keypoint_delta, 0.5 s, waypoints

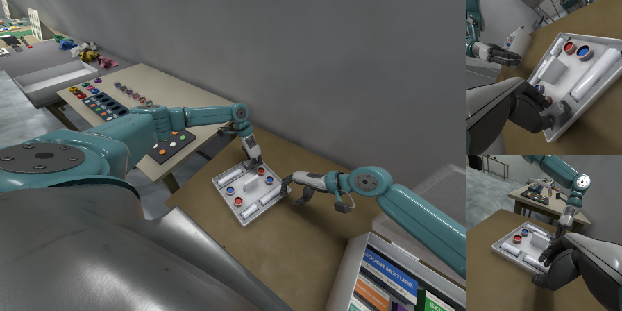R 188 490 224, -28 94 -19, -57 0 82, 27, tips 15 26 124, 22 67 125, 4 68 125. L 81 539 421, 11 98 19, -56 -9 82, 15, tips 15 -32 124, 21 -61 125, 4 -64 125. Base. Camera 593, 0 77 64, 100 0 0

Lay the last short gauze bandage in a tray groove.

R500500500497500504503500496t500501500i500500500m500500500 L499522500503500494497499501t500499500i500500500m500500500
